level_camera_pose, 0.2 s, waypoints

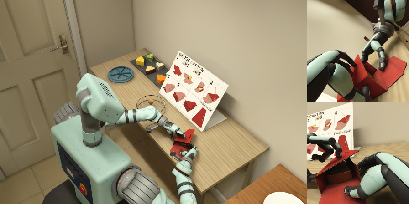R 149 1233 1024, -26 52 82, 90 -17 40, 41, tips 14 13 104, 18 66 105, 3 66 105. L 118 1205 1065, 50 83 -26, -68 56 47, 35, tips 13 -7 93, 13 -72 94, 6 -37 62. Base. Camera 1249, -1 66 75, 100 2 0
R537808506474552582590483540041t500500500i500500500m500500500 L530801516550583474432556547035t500500500i500500500m500500500 B500500500

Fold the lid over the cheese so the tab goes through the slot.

R537809506474552581590482540045t490495500i500499500 L530802516551582474432557546023t500495500i500506499m500500499
